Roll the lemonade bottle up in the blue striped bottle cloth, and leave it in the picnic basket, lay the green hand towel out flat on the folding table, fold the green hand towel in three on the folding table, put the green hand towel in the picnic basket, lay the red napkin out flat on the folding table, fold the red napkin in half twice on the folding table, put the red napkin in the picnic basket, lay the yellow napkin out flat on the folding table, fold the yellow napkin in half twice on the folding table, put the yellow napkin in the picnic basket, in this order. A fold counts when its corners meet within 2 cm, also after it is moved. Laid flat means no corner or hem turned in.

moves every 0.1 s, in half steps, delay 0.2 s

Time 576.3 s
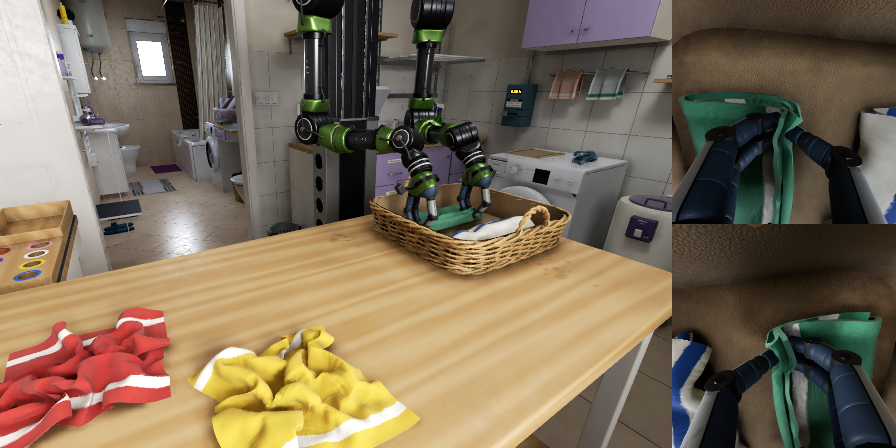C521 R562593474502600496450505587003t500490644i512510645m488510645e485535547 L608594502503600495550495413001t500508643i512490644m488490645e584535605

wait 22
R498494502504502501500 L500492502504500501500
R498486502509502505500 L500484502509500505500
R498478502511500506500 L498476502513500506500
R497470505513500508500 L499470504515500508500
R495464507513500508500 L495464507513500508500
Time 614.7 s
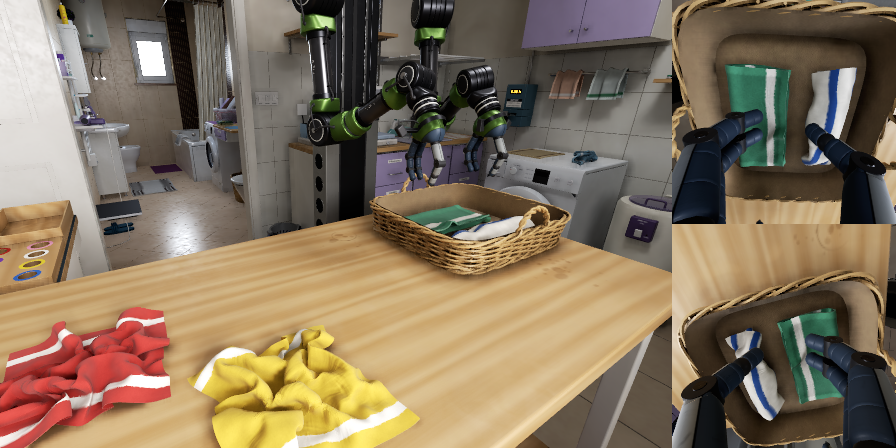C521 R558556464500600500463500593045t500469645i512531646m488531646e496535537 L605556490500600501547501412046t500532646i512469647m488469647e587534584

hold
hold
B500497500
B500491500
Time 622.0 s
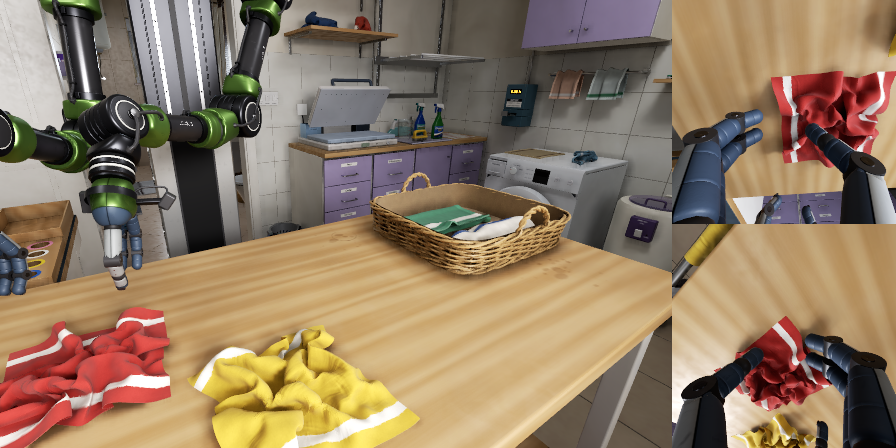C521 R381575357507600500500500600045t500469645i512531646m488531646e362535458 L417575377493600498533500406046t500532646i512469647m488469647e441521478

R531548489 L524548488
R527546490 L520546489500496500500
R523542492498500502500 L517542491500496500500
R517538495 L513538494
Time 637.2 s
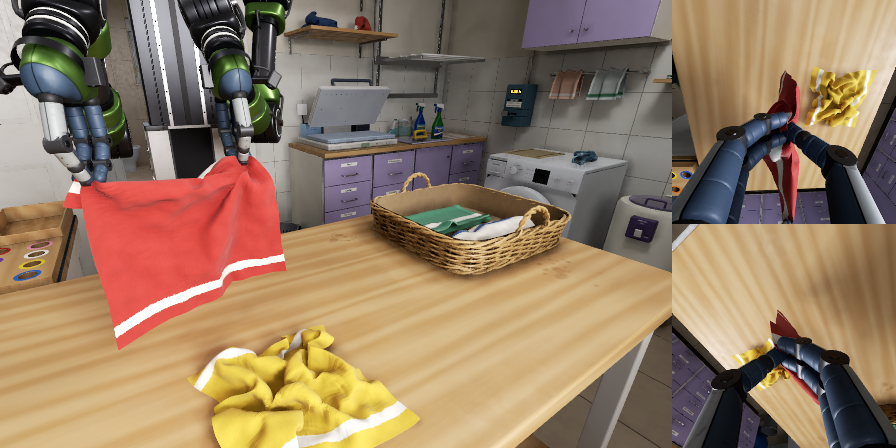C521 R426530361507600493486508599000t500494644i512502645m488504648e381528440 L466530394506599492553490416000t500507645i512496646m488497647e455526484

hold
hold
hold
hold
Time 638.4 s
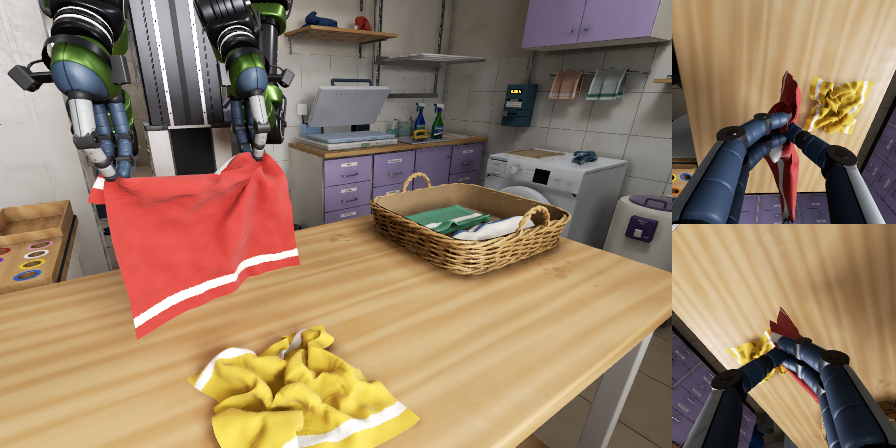C521 R430530363507600493484508598000t500494644i512502645m488504648e383528440 L470530397507600493555490417000t500507645i512496646m488497646e456527485

R521500505498500500500 L526500508498498500500
R544500507 L549500514498496498500
R562500510498498498500 L568500519498494498500
R569500513 L575500522498494498500
R569500513498498498500 L577502522498494498500
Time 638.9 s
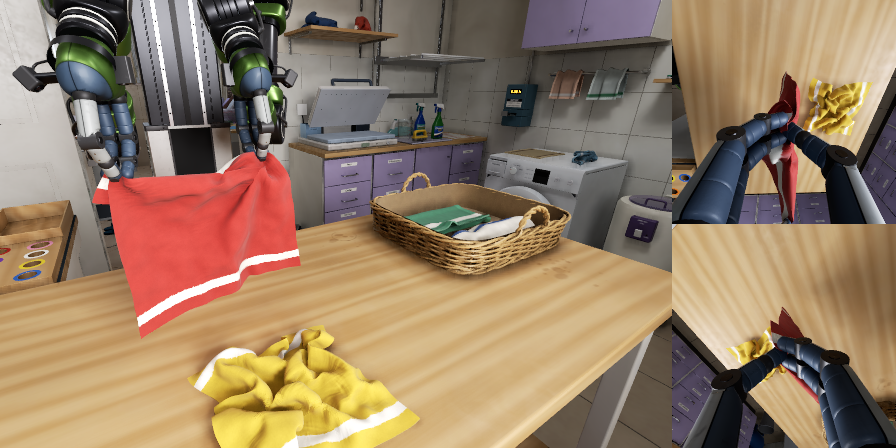C521 R433530364507599492484509598000t500494644i512502645m488504648e384528440 L473530397507599492556490417000t500507645i512496646m488497646e457527486

R565500514 L575502522498494498500
R563500512498500498500 L570500521498494498500
R561500512497500496500 L568500519498492498500
R561500512 L566502519498492498500
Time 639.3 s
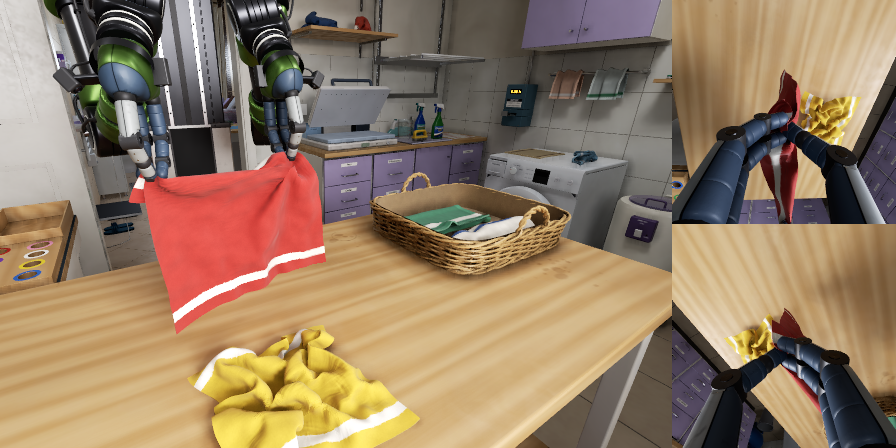C521 R443530365507599492483510598000t500495644i512502645m488504648e388526440 L485530400508599491558488419000t500507645i512496646m488497646e461528488

R559502513 L564504520498494498500
R557502513498498498500 L562504520498494498500
R555504513 L560502518498494498500
R553504514498498498500 L558504519498494498500
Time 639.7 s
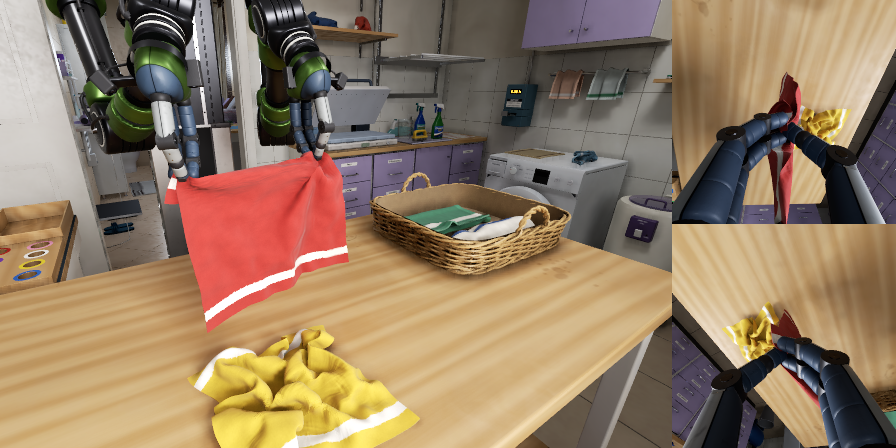C521 R453531367508599491484511598000t500495644i512502645m488504648e393524439 L495531403509599490561487422000t500506645i512496646m488497646e464528490

R551504514498500498500 L556504517
R551504512 L556506517498496498500
R549506512498500498500 L553506515498496498500
R547508513498500498500 L552506518498496498500
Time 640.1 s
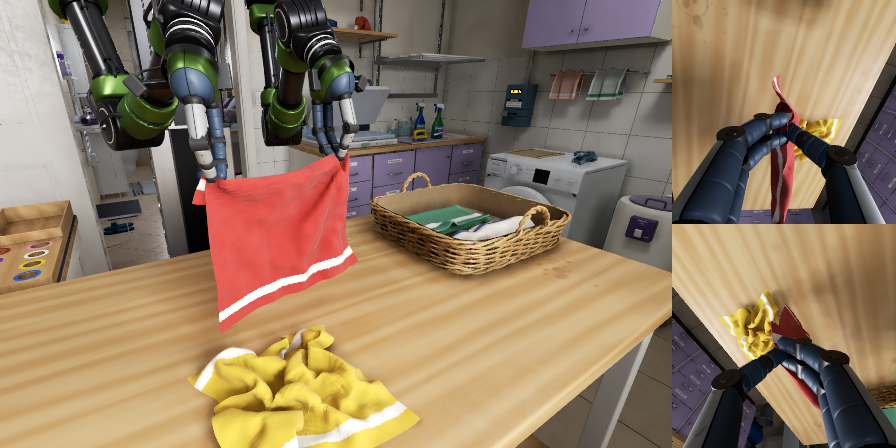C521 R462532368509599490483512598000t500495644i512502645m488504648e397522439 L505531405509599490563486424000t500506645i512496646m488497646e467529492

R547508513 L551506516498496498500
R545508513497500496500 L549508516498496498500
R545508513 L547508515498496498500
R543510513 L545510515498496498500
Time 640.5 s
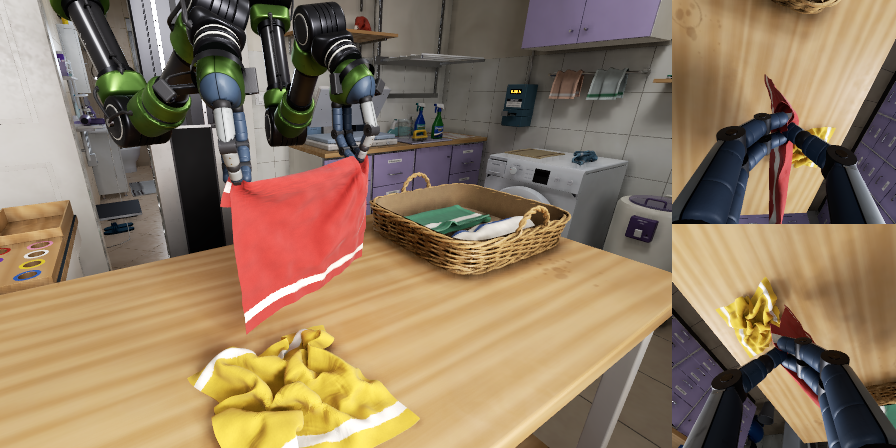C521 R470533370510599489483513598000t500495644i512502645m488504648e401521440 L514533408510599489565485425000t500506645i512496646m488497646e469529493

R541510514 L543510515498496498500
R541510514498500498500 L541512514498496498500
R536510512 L539510514498496498500
R526508508 L526506510
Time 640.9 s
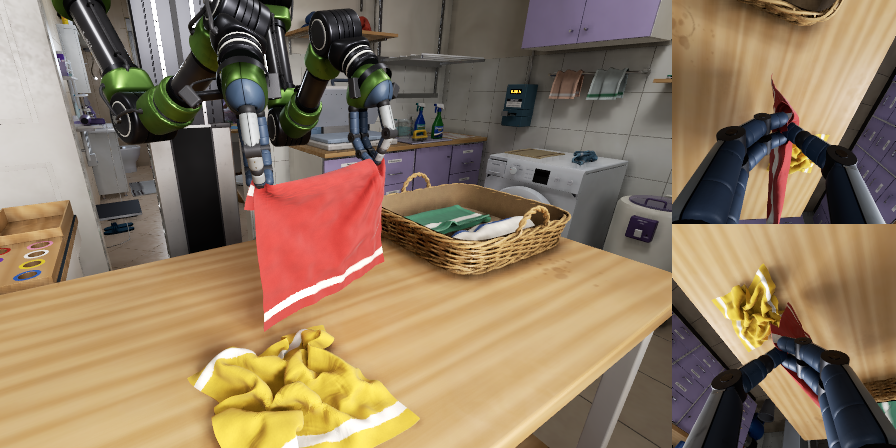C521 R477535372511599488483514598000t500495644i512502645m488504648e404519440 L521534410511599488566484427000t500506645i512496646m488497646e471529495

hold
R503500504 L503500504
hold
hold
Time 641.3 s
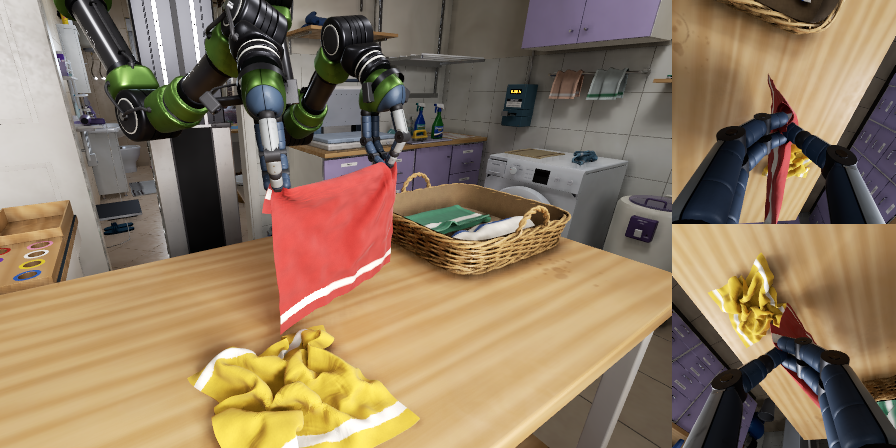C521 R482536373511599487483515598000t500495644i512502645m488504648e406518441 L527536411511598487567483428000t500506645i512496646m488497646e472529496

hold
hold
R496498501 L496498501
R494498499 L494498501
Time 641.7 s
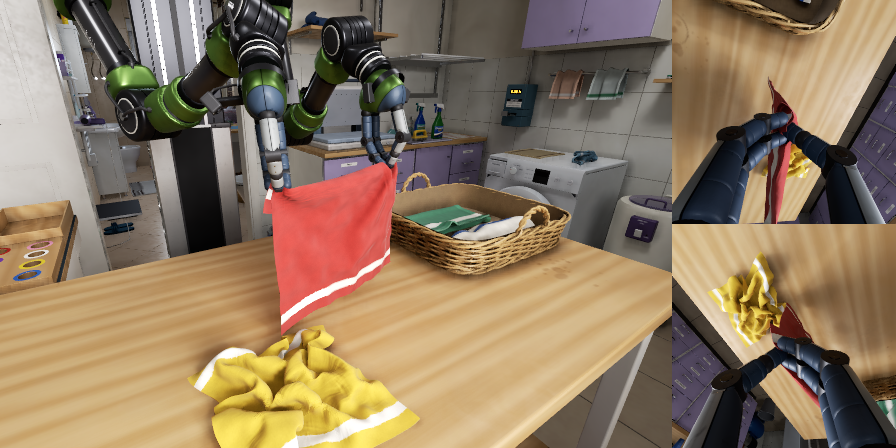C521 R482536373511599487483515598000t500495644i512502645m488504648e406518441 L527536411512598487567482428000t500506645i512496646m488497646e472529496

hold
hold
hold
hold
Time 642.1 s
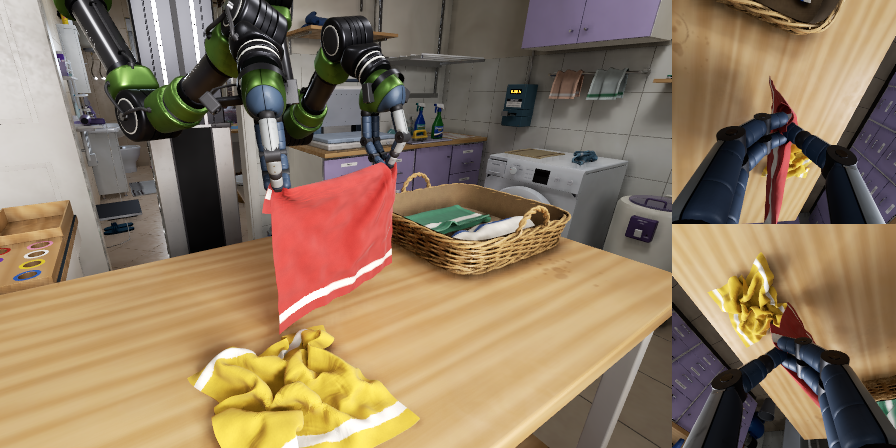C521 R482536373511599487483515597000t500495644i512502645m488504648e406518441 L527536411512598487567482428000t500506645i512496646m488497646e472529496

hold
hold
hold
R495512505500500498500 L495510505
R491524510498500498500 L493524507498500498500
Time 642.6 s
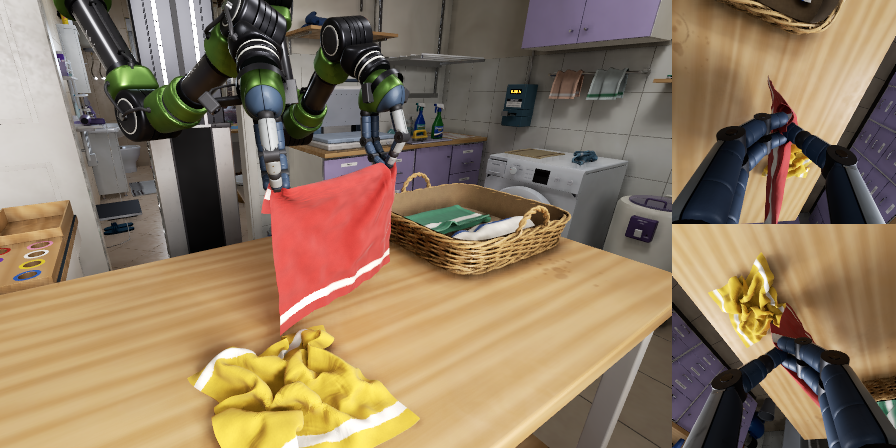C521 R482536373511599487483515597000t500495644i512502645m488504648e406518441 L526536411512598487567482428000t500506645i512496646m488497646e472529496

R488534512497500496500 L488534512
R487536516495500497500 L484538515495500497500
R483536519 L483534519
R481534521495500497500t500526483 L481534521495500497500
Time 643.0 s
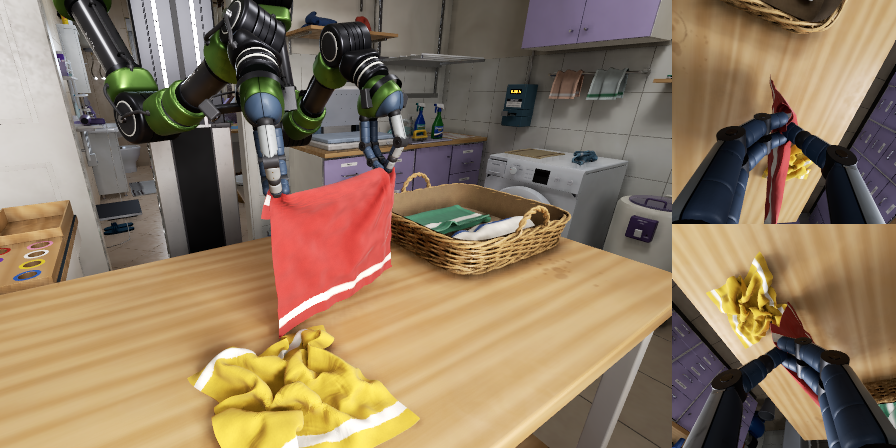C521 R481539374512598486484516597000t500495644i512502645m488504648e404520442 L526539412512598486567482428000t500506645i512496646m488497646e471530498

R478532526 L478532526
R473530531497500496500 L474530529497500496500
R469528535497500496500 L469528535497502496500
R466526538 L466526538
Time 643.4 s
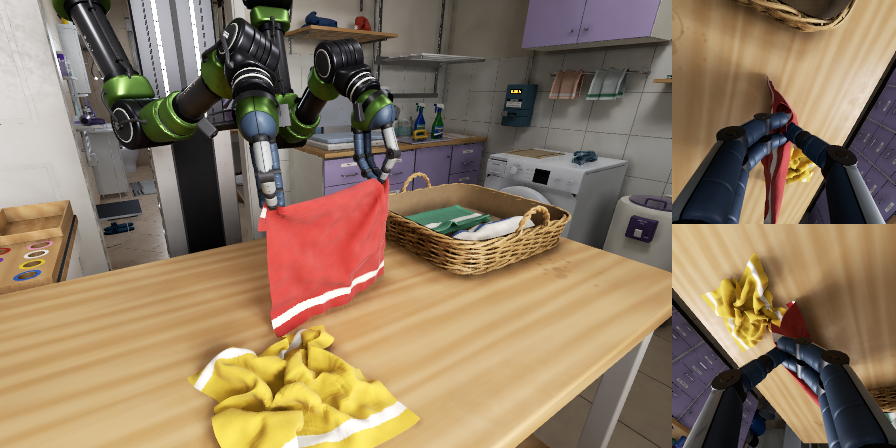C521 R479545377513598484484518597000t500495644i512502645m488504648e400523446 L523545415514598484567479429000t500506645i512496646m488497646e467533504

R464528540498500498500 L464526542498502498500
R464528542498500498500 L464528542498502498500
R464530540 L464530540498502498500
R466532540 L466532538
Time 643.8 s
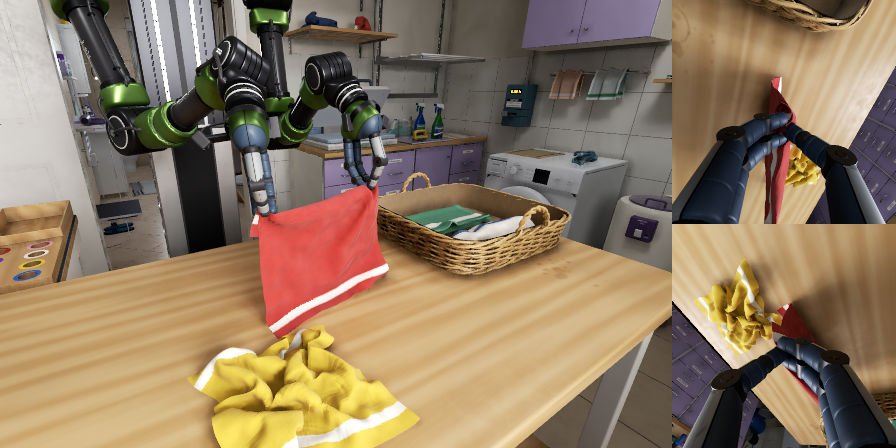C521 R474549382515597483484519597000t500495644i512502645m488504648e393527451 L519549420515597483566477428000t500506645i512496646m488497646e462534513

R466534538 L466534538500504498500
R468536538 L468536538
R468536538 L466536540502504500500
R468536538 L468538540502504500500
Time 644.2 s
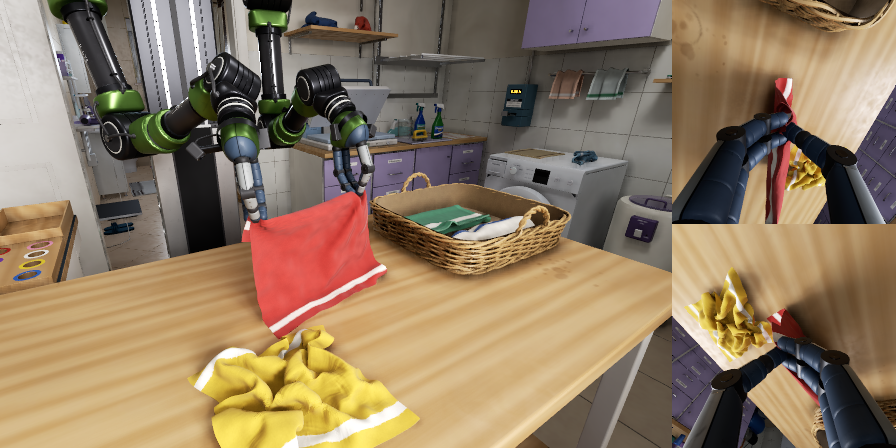C521 R469554388515597482484520597000t500495644i512502645m488504648e386531456 L513554427516597482565476428000t500506645i512496646m488497646e458535522

R466538540 L466538538
R466540540 L466538538500504500500
R466538538 L466538538500504500500
R468538538 L468538538
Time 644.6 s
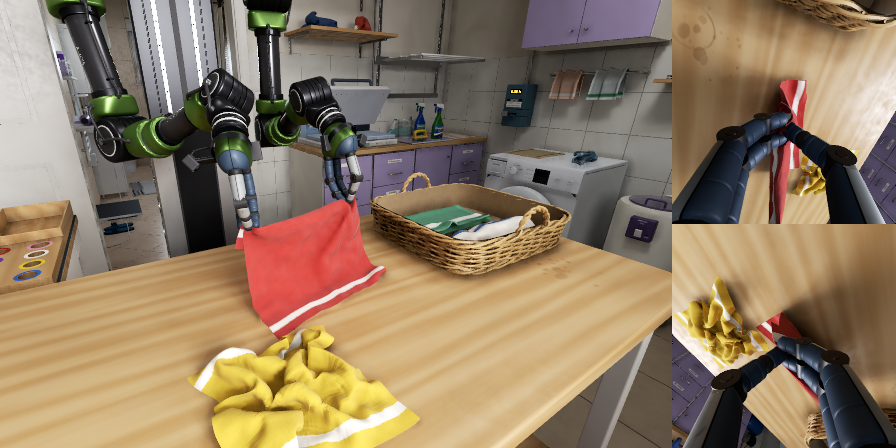C521 R464560394515597482484520597000t500495644i512502645m488504648e379533460 L509560433516597482563476426000t500506645i512496646m488497646e453535530

R466538538 L468538538502504500500
R468538540502500502500 L468538538502504500500
R468540540 L466540540504506501500
R466540540505500503500 L466540540504506501500
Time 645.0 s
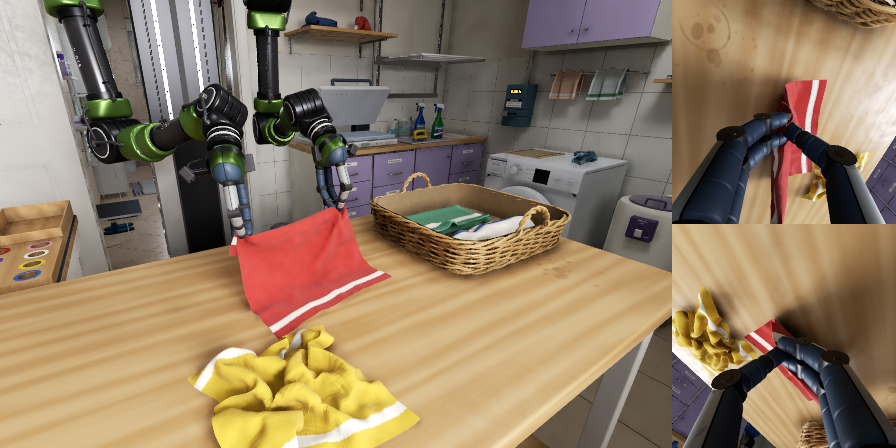C521 R459567400515597482484520597000t500495644i512502645m488504648e372535464 L503567438515597482562476425000t500506645i512496646m488497646e450534539

R466540538505500503500 L466540540505506503500
R466538538505500503500 L466540540505504503500
R466538538505500503500 L466538540505504503500
R468538538505500503500 L468536538505504503500
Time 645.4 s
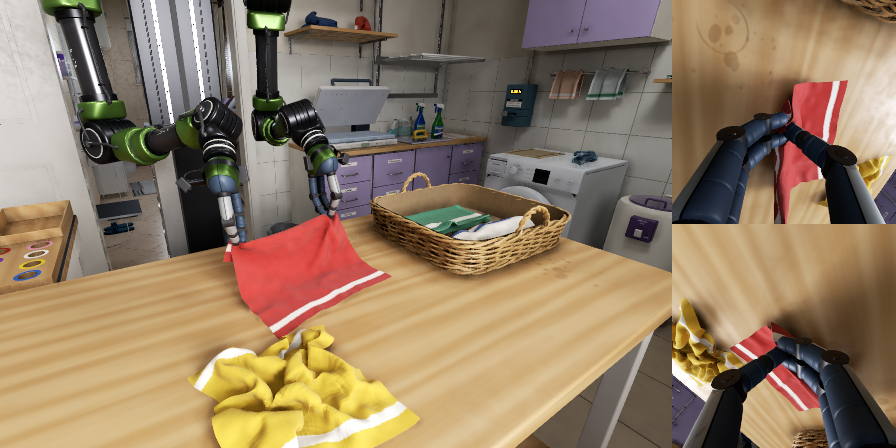C521 R454573406514598484484518597000t500495644i512502645m488504648e366535468 L498573444514598484559478423000t500506645i512496646m488497646e447533546

R470536537505500503500 L469536535505506503500
R471534535505500503500 L469534535505506503500
R471532535505500505500 L471532533505504503500
R473530533507500505500 L473530533507504505500
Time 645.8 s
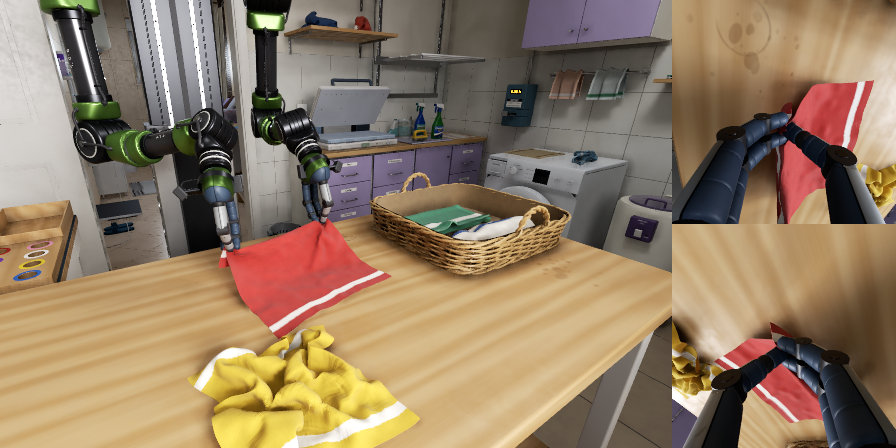C521 R449579412512598486484516597000t500495644i512502645m488504648e360536470 L493579450512598486558482421000t500506645i512496646m488497646e445531553

R473528531507500507500 L475528531507504507500
R474526529509500507500 L476526528509504507500
R476524526509500507500 L476526528509502507500
R478524526509500507500 L478524526509502507500
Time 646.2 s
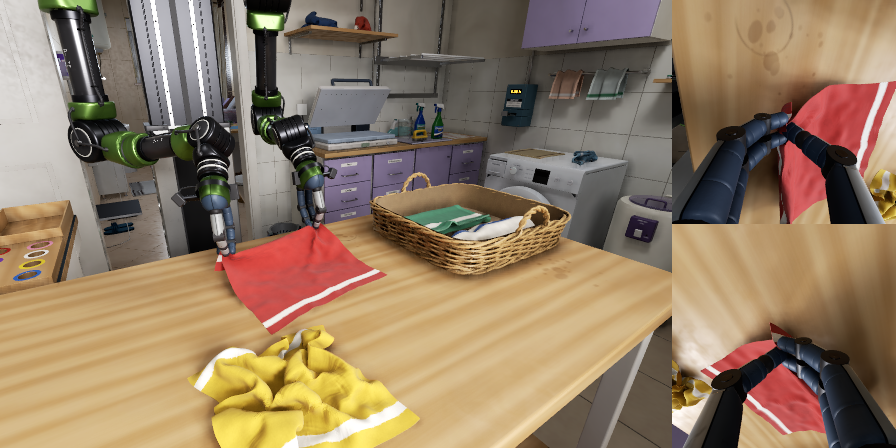C521 R445584417509599489483512598000t500495644i512502645m488504648e356535472 L489584455509599489556486419000t500506645i512496646m488497646e444529557

R478524526507500507500 L478522526509502507500
R480522526507500507500 L480520524507504507500
L485514517
R491506510505500503500
